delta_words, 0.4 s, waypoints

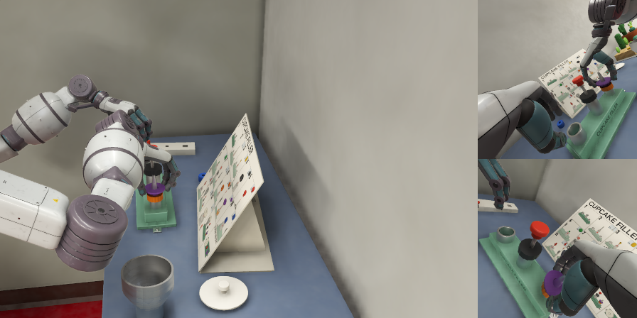R -229 796 1369, -1 100 1, 84 1 55, 54, tips 22 19 153, 34 95 155, 9 94 155. L -322 755 1615, 44 89 -14, -85 46 26, 37, tips 21 -29 153, 34 -86 155, 9 -86 155. Base. Camera 914, 1 45 89, 100 -3 0

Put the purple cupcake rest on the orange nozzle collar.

R down 2 cw 1 close 15t500505500i500497500m500498500 Lt500501500 B500500500
